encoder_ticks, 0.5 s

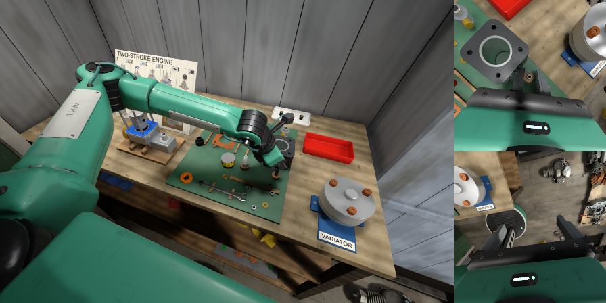R joints 150 83 -128 124 -72 104 -139, 397 -424 253, 0 0 -100, 0 -100 0, 110. L joints 93 35 -103 117 -114 50 38, 551 11 86, 34 -45 -83, -80 -60 0, 24. Torso joints 576. Base. Head 22 46. Camera 129 28 547, 64 26 -73, 37 -93 0
3753,2991,595,3463,1228,3234,472,110,3109,2448,878,3383,756,2615,2481,24,576,0,0,2048,2296,2576

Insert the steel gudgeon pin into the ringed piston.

3751,2993,594,3465,1225,3231,472,110,3102,2444,871,3382,731,2611,2502,24,578,0,0,2048,2295,2576
